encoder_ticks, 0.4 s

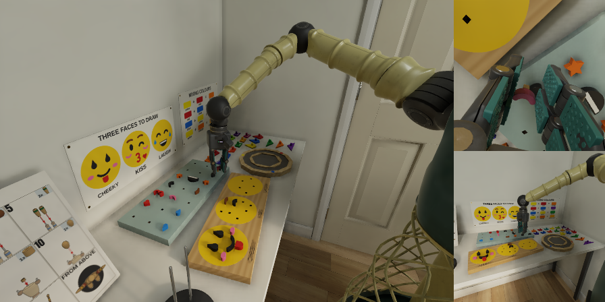R joints 135 61 23 110 -78 -60 -62, 658 -468 83, 1 -1 -100, 100 10 1, 26. Torso joints 568. Base. Camera 751 276 510, -15 -89 -43, -99 17 0
3589,2737,2315,3296,1163,1363,1343,26,568,0,0,2048

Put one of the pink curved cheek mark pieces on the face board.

3570,2702,2354,3411,1125,1377,1159,18,569,0,0,2048
